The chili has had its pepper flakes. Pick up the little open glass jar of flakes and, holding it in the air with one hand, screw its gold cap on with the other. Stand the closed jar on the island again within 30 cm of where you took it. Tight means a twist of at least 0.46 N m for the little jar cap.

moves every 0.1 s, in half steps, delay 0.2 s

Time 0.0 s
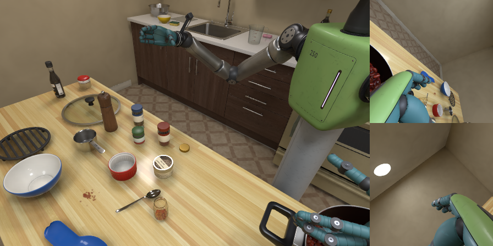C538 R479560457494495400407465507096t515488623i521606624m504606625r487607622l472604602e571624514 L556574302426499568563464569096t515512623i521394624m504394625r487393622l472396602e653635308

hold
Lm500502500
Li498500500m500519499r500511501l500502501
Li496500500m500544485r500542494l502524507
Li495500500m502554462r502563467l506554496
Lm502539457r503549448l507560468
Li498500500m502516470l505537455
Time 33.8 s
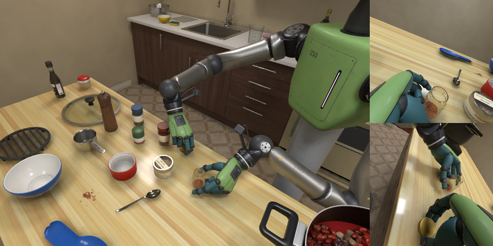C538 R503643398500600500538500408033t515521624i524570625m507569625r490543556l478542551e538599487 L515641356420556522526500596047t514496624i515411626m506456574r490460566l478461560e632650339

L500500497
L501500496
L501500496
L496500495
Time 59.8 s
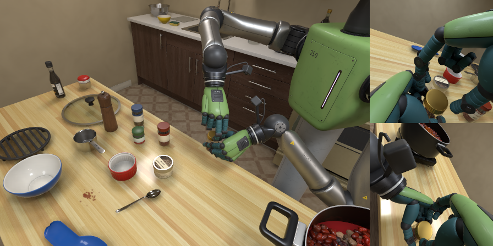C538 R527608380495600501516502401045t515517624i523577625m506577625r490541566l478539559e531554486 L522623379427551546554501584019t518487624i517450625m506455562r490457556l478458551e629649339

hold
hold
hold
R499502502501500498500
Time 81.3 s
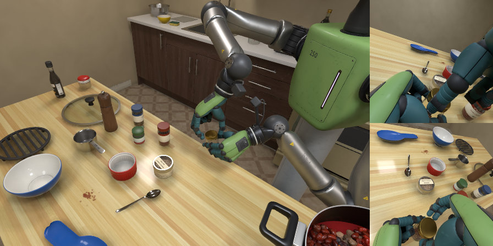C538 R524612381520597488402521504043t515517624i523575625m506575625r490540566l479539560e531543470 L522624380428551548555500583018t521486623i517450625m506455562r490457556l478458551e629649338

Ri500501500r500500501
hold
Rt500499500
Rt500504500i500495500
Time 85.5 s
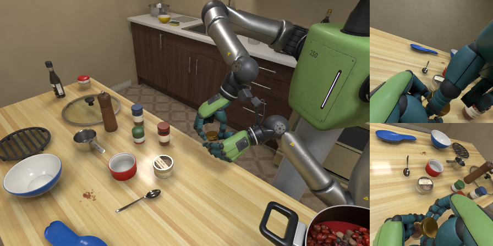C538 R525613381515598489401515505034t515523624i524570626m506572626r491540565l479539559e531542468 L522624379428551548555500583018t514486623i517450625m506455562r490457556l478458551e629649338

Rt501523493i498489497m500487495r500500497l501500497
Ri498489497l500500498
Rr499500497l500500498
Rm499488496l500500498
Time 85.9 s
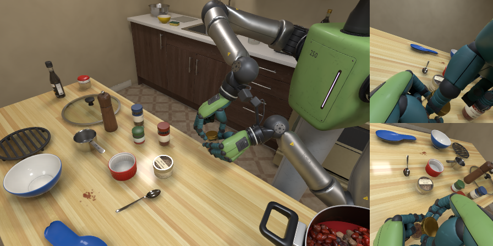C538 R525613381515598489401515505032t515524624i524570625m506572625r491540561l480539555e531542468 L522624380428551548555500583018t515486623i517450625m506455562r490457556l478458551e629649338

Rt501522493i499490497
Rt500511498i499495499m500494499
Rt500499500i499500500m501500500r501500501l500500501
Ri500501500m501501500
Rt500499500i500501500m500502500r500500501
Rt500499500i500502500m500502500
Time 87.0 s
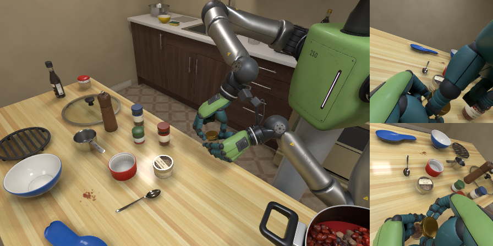C538 R525613381515598489401515505043t515518624i524576625m506577626r490540561l478539555e531542468 L522624379428551548555500583018t515486623i517450625m506455562r490457556l478458551e629649338

Rt500505500i500495500m500494500
hold
Rt500504500i500495500m500494500
Rt500499500i500495500m500499499
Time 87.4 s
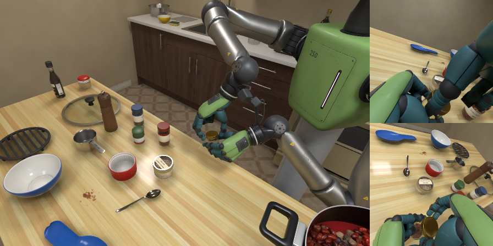C538 R525613381515598489401515505038t515521624i524574625m506574626r490540566l478539560e531542468 L522624379428551548555500583018t515486623i517450625m506455562r490457556l478458551e629649338

Rt500501500i499499500m500498499
Rt500507499i499498500m500496499r500501499l501500499
Rt501513498i499496499m500494499r500500497l501500497
Rt500511498
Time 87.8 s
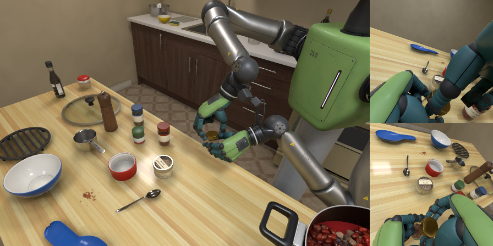C538 R525613381515598489401515505036t515520625i524572626m506572625r490540566l478539560e531542468 L522624379428551548555500583018t515486623i517450625m506455562r490457556l478458551e629649338

Ri500494499m500493498r500500497l501500497
Rt500510498r500500497
Rl500500498
Ri499495499r499500497l500500498
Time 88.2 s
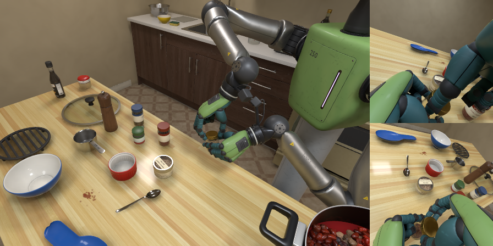C538 R525613381515598489401515505034t516523624i524571626m507572626r491540562l479539556e531542468 L522624379428551548555500583018t515486623i517450625m506455562r490457556l478458551e629649338

hold
Rt501517496i498492498m499490497r500501498l500501498
Rt502525493i498488497m499486496r500501498l500501498
hold
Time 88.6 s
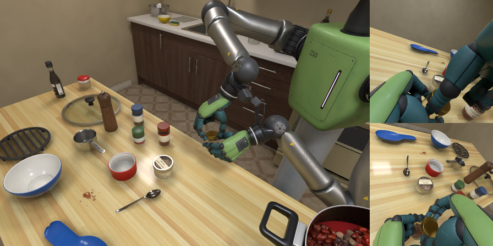C538 R525613381515598489401515505033t516523624i524570625m506571626r490540558l479540553e531542468 L522624379428551548555500583018t515486623i517450625m506455562r490457556l478458551e629649338

Rt501525493i499488497r500501499l500501498
Rm500486495r500501499
hold
Rr499501499
hold
Rt501524493
Rt500512497i499495499m500493498
Rt500499500i500501500m500500501r501500500
Rm500501500
Rt500499500i500501500m500502500
Rt500499500i500502500m500502499
Rt500497500i500503500m500503500
Rm500502500
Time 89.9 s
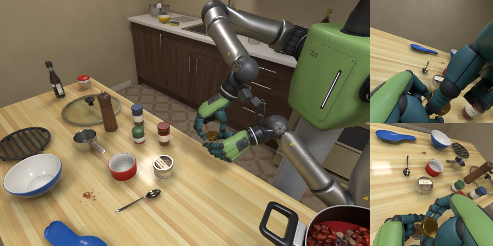C538 R525613381515598489401515505039t516520625i525574625m506575626r491542556l478541551e531542468 L522624379428551548555500583018t516486623i517450625m506455562r490457556l478458551e629649338

Rt500499500i499500500m500499500r499499502l500499501
R499494502t500499500i499501500m500500499r500497503l501497503
R499486502t499500500i499500500r500499506l501498505
R496480502t500495500i500506500m500506500
R496476502t500490500i500510500m500510500r500500503
R499482502497486500500t500491500r500500502l500500502
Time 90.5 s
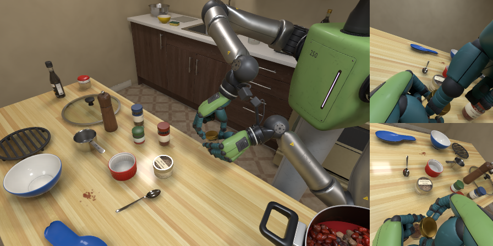C538 R524611381515598489401515505042t515518625i524575625m506576625r491540561l479539555e531541469 L522624379428551548555500583018t516486623i517450625m506455562r490457556l478458551e629649338

R499490502493464503500r500500502e502498538
R498496503488438506500m500501500r500500502l500500502e502510560
R500496503484416508500r499500502l500500502e504526581
R500498503483408510500e506536585
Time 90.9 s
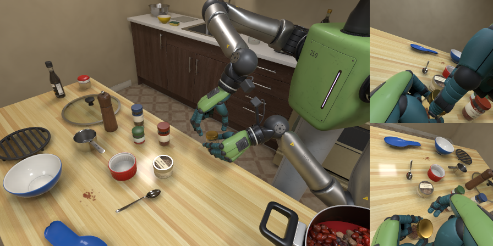C538 R524608382515598489402514485061t515509625i524584625m506585625r491540564l479539558e532541477 L522624379428551548555500583018t516486623i517450625m506455562r490457556l478458551e629649338

R500498503482406512500r500500501e509534575
R502498501482412512500e510522556
R500500500484422508500e507526539
R499500502485430507500e500542527
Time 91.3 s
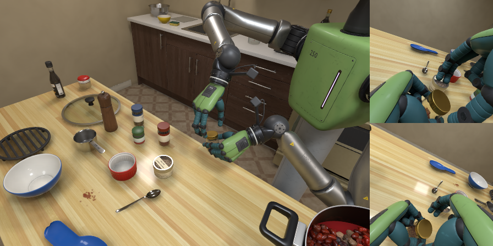C538 R524607382515598489433501425061t515509625i524585625m506585625r490540566l479539559e533547492 L522624379428551548555500583018t516486623i517450625m506455562r490457556l478458551e629649338

R500500500484432508500t500505500i500495500m500495500e496574519
R500500500484430508500e494608505
R500502500486426510500i500495500m500495500e495624487
R500504500484418513500t500504500i500495500m500495500e498620462
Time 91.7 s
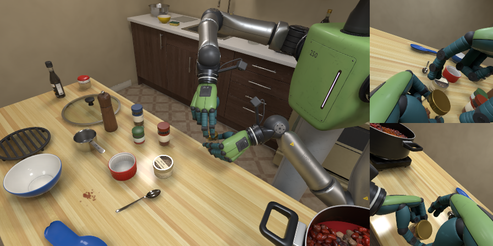C538 R524607383514598487481490402056t515511625i524582625m506582625r490540566l479539559e533563496 L522624379428551548555500583018t516486623i517450625m506455562r490457556l478458551e629649338

R500506500481410513500t500504500
R500506500485418511500t499500500i500499500m500499500
R500502500489438509500t500505499i500497499m500497499r500500499
R500502500494464505500t500501500i500499500m500499500r499500500
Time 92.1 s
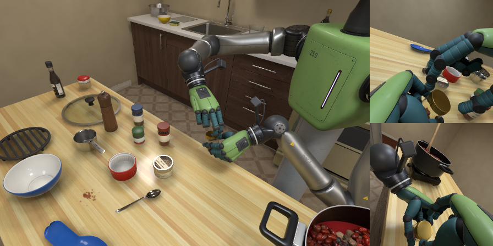C538 R524609383515598484543479412046t515516625i524576625m506577625r490540566l479539559e532581486 L522624379428551548555500583018t516486623i517450625m506455562r490457556l478458551e629649338

R500502500t500503500i500499500m500499500 Lt503464491
Rt500499500i500501500m500501500r500500501
Ri500501500m500501500
Rt500498500i500503500m500502500
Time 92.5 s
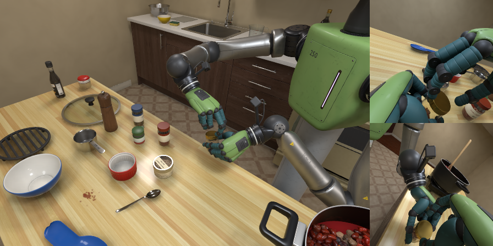C538 R524609383515598484562478425042t515518624i524575625m506575625r490540566l479539559e531582482 L522624379428551548555500583018t515486623i517450625m506455562r490457556l478458551e629649338

R499502502497500500500
R498506503
R499512502t500499500
R501514498
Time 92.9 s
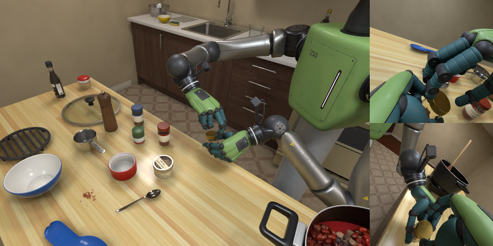C538 R524609383515597483562477425046t515516624i524578625m506577625r490540566l479539559e531583482 L522624379428551548555500583018t515486623i517450625m506455562r490457556l478458551e629649338

R502516497
R502514497
R502512497
R501508498
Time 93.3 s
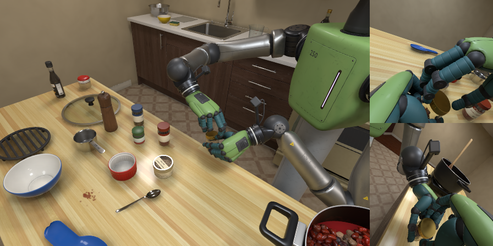C538 R524613383515597483562477425047t515516624i524578625m506577625r490540566l479539559e532585482 L522624379428551548555500583018t515486623i517450625m506455562r490457556l478458551e629649338

R500504500
hold
Rt500502500i500498500m500498500
Rt500505500i500495500m500496500
Rt500505500m500496500
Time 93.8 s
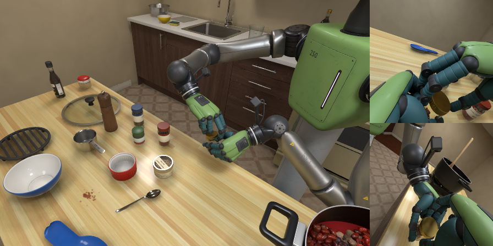C538 R525614382515597483562477425047t515516624i524578625m506577625r490540566l479539559e532585482 L522624379428551548555500583018t515486623i517450625m506455562r490457556l478458551e629649338

Rt500505500i500495500m500496500
Rt500504500i500496500m500496500
Rt500501500i500496500m500496500
Rt500502500i500499500m500499500
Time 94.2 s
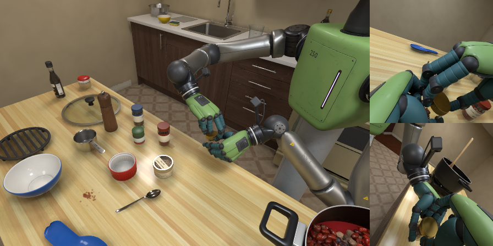C538 R525614382515597483562477425036t515521624i524572625m506572625r490540566l479539559e532585482 L522624379428551548555500583018t515486623i517450625m506455562r490457556l478458551e629649338

Rt501508498i499497499m500498499r500500498l500500499
Rt501514497i499495499m500496498r500500497l501500497
Rt501514497i499494499m500494498r500500497
Rt501514497i499493498m500493498r500500497l501501497
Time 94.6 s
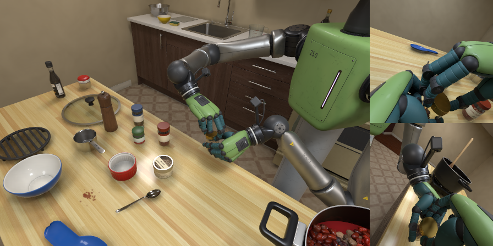C538 R525614382515597483562477425034t515522624i524571625m506572625r490540565l479539558e532585482 L522624379428551548555500583018t515486623i517450625m506455562r490457556l478458551e629649338

Rr500500497
Rr500500497l500500498
Ri499493499r500500497l500500498
hold
Rt502516496i499492499m500492498r500501497l500501498
Rt503527492i499486497m500487496r500501498
Rt503534488i498483495m499484494
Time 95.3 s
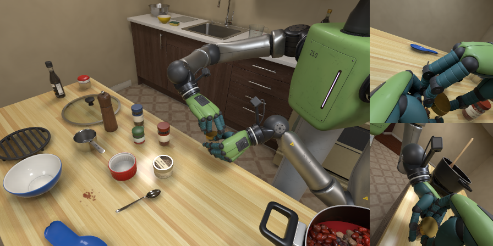C538 R525614382515597483562477425033t515523624i524571625m506571625r490540558l479540553e532585482 L522624379428551548555500583018t515486623i517451625m506455562r490457556l478458551e629649338

Ri498483495r500501499l500501499
Rt504534488i498482495m500483494
Rm500483494r499501499l500501499
Rr499501499
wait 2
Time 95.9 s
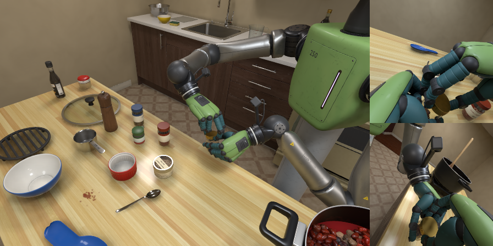C538 R525614382515597483562477425031t515523624i525569625m506570625r490542556l478542551e532585482 L522624379428551548555500583018t515486623i517451625m506455562r490457556l478458551e629649338

R500500500500508497500
R500500500502516497500
R500500500502518497500e502492518
R500500497501518498500
R498500499501512498500t507535487r500501499
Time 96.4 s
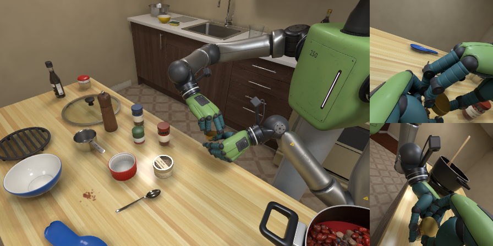C538 R525614382515597483556477420031t513523624i525569625m506570625r490542556l478542551e532585484 L522624379429551548556500583018t515486623i517450625m506455562r490457556l478458551e629649338

hold
hold
R498502499501510498500
R498502499504516498500t509535487i496484495
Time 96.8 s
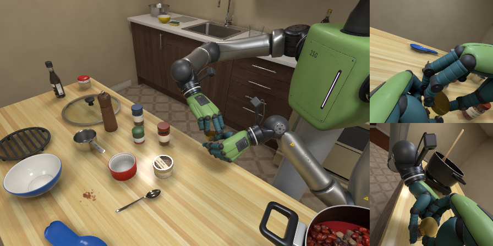C538 R525614382515597483551477417031t512523624i525569625m506570625r490543556l478542551e532584486 L522624379429551548556499583018t515486623i517450625m506455562r490457556l478458551e629649338

R500500500501512498500
R498500499500506500500
Rt511535487
hold
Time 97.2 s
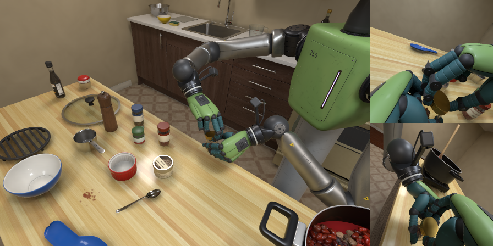C538 R525614382515597482544477413032t511523624i524569625m506570625r490543556l478542551e533584488 L522624379429551548556499583018t514485623i517450625m506455562r490457556l478458551e629649338

hold
R498502499501508498500t512536487i497483495 Lt506465491
R498502499502514497500
R500502500502514497500
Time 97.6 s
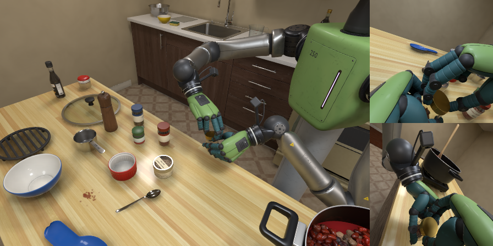C538 R524614382515597482543478412032t512523624i524569625m506570625r490543556l478542551e533584488 L522624379429551549556499583018t514485623i517450625m506455562r490457556l478458551e629649337

R500500500501510498500
R498502499503506500500t514536486
R498502499
R498502499500504500500
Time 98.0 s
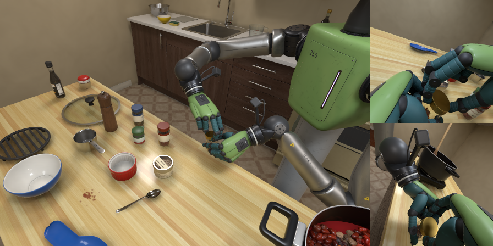C538 R524614382515597483537478410032t511523624i524569625m506570625r490543556l478542551e533584489 L522624379429551549556499583018t515485623i517450625m506454561r490457556l478458551e629649337

hold
hold
R497500500501508498500
R497500500502514497500
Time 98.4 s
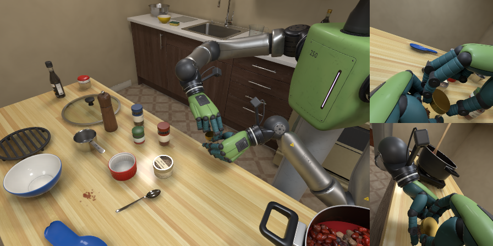C538 R525614382515597482537478410031t518523624i524569625m506570625r490543556l478542551e533584489 L522624379429551549556499583018t516485623i517450625m506455561r490457556l478458551e629649337

Rt507535487
hold
hold
R497502500503510500500
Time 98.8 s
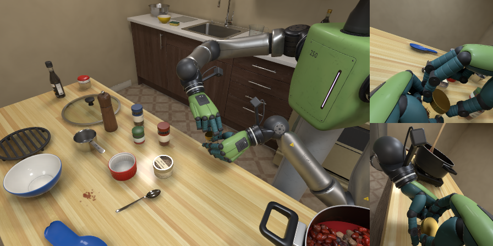C538 R525614382516597482532478408031t517523624i524568625m506571625r490543556l478542551e533584490 L522624379429551549556499583018t516485623i517449625m506455561r490457556l478458551e629649337

R497502500503514500500
R497502500501512498500
hold
hold
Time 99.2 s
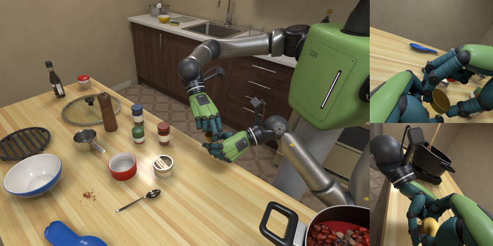C538 R525614382515597482526479406031t516524624i524568625m506571625r490543556l478542551e533583491 L522624379429551549556499583018t516485623i517449625m506455561r490457556l478458551e629649337

R498502499503508500500
R497502500503512500500t507535487m499481493
hold
R496502499501506498500
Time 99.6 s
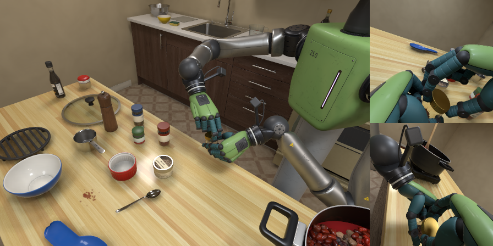C538 R525614382515597483523479405031t515524624i524568625m506571625r490543556l478542551e534583492 L522624379429551549556499583018t516485623i517449625m506454561r490457556l478458551e629649337

R496502499
Lt503466492i507532482
hold
R496502499502506501500
R493502500503510500500
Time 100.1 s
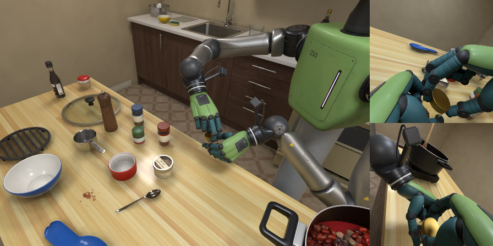C538 R525614382516597482522479405031t514524624i524568625m506571625r490543556l478542551e534583492 L522624379429551549556499583018t516485623i517449625m506455561r490457556l478458551e629649337

hold
Rt510535486m499481492
hold
hold
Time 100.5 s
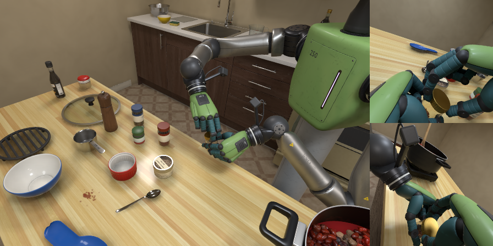C538 R524614382515597483519480404031t514523624i524568625m506571625r490543556l478542551e534582493 L522624379429551549556499583018t516484623i517449625m506455561r490457556l478458551e629649337

R496502499501508498500
R493502500501510498500
R494502501503508500500
R496502499
hold
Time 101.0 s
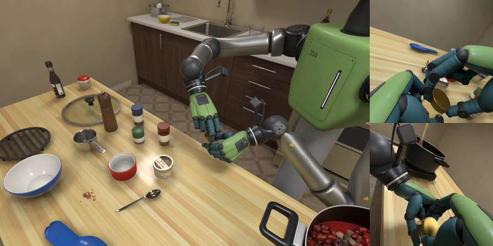C538 R524614382516597483515480403031t514524624i525568625m506571625r490543556l478542551e534582493 L522624379429551549556499583018t516485623i517449625m506455561r490457556l478458551e629649337

hold
hold
R497500498
R496500495
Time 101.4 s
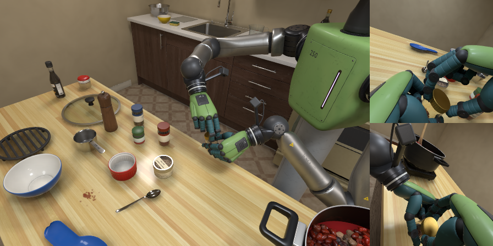C538 R524614382516597483515481403031t514524624i525568625m506571625r490543556l478542551e534582493 L522624379429551549556499583018t516485623i517449625m506455561r490457556l478458551e629649337

R496500495500506500500
hold
R497500498500508500500e498488503 Lt502467492i507533481
R498500496501510498500t511536486
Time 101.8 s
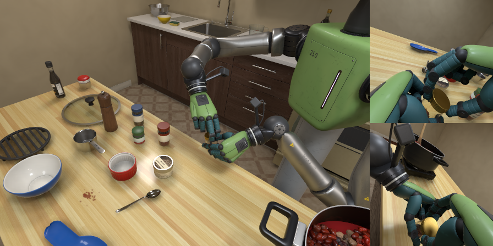C538 R524614382516597483514481403031t514523624i525568625m506570625r490543556l478542551e534582493 L522624379429551549556499583018t516484623i517449625m506454561r490457556l478458551e629649337

R497500498
hold
hold
R496500495
